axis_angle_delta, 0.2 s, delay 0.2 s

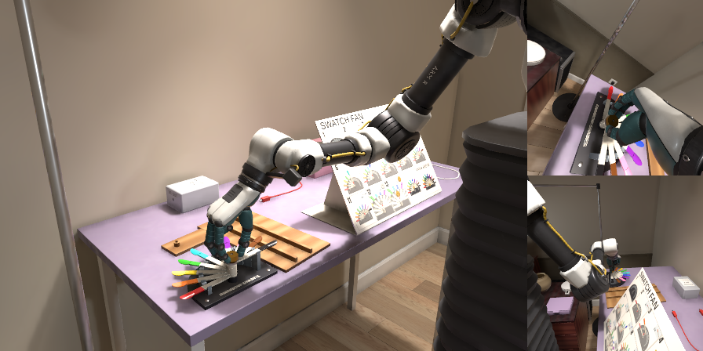R 453 -406 71, 0 1 -100, 99 -12 0, 18, tips 16 30 124, 24 62 126, 6 64 126, -10 43 56, -22 41 51. Base. Camera 857 232 508, -57 -75 -34, -79 61 -1

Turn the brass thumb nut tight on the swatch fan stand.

position: -0.1 -0.1 0.0; rotation: -0.01 0.00 -1.00 53.4; gripper: 0.3; thumb: 0.1 1.4 -0.4; index: -0.2 -1.1 -0.3; middle: 0.0 -0.9 -0.4; ring: 0.0 0.0 0.0; little: 0.0 0.1 0.0
base: 0.0 0.0 0.0
